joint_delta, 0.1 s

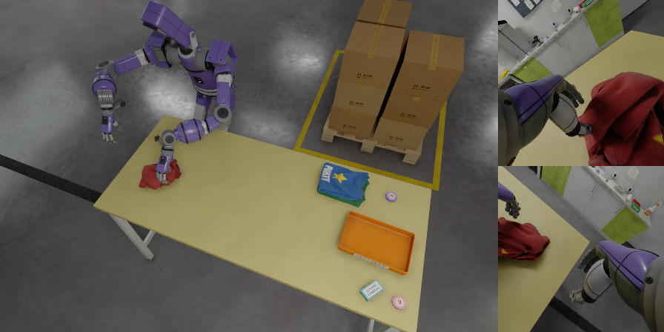R joints 109 48 -73 94 68 -80 39, 586 -210 203, -17 -2 -99, 98 9 -17, 49, tips 15 15 124, 21 79 125, 4 79 125, -13 80 122. L joints 92 25 -72 77 38 -68 53, 655 86 71, 0 0 -100, -100 1 0, 45, tips 15 -17 124, 21 -77 126, 4 -76 125, -12 -77 122. Torso joints 421. Base. Camera 1372 909 1432, -54 -25 -80, -36 93 -5

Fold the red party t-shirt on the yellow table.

R501500501500500499500501t500500500i500500500m500499500r500500500 L500501481493501517510499t500500500i500500500m500500500r500500500 T499 B500500500
